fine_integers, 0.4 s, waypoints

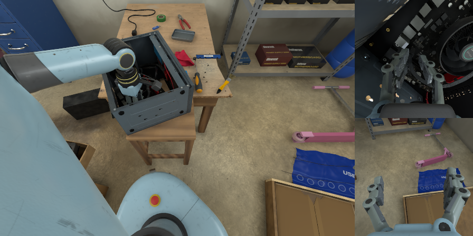R 526 -268 615, 83 21 -52, 36 -91 21, 104. L 266 397 493, 0 -3 -100, 86 50 -2, 20. Camera 127 47 980, 36 36 -86, 70 -71 0
52609,-26811,61492,-26486,-6680,-15435,10400,26602,39694,49257,15595,27134,-428,2031

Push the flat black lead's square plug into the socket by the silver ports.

52586,-26799,61491,-26469,-6672,-15471,10400,26546,39633,48781,15525,27182,-406,2028
